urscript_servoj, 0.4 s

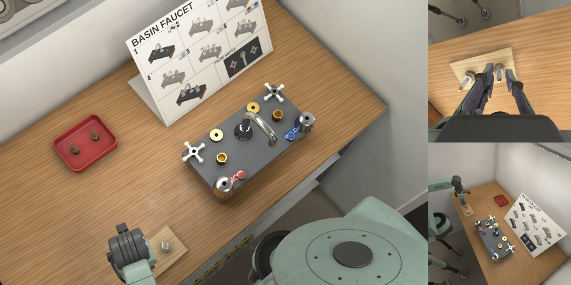R joints -118 105 66 130 63 98 -4, 443 245 64, 0 0 -100, 23 97 0, 24. Torso joints 579. Base. Camera 222 269 1328, 27 -28 -92, -64 -77 5
servoj([-2.0514, 1.8277, 1.1520, 2.2636, 1.1023, 1.7103, -0.0675])
rq_move(203)
set_torso([0.579])
set_base([0.000, 0.000, 0.0000])

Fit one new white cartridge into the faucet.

servoj([-2.0531, 1.8196, 1.1646, 2.2742, 1.1166, 1.7013, -0.0691])
set_base([0.000, 0.000, 0.0001])
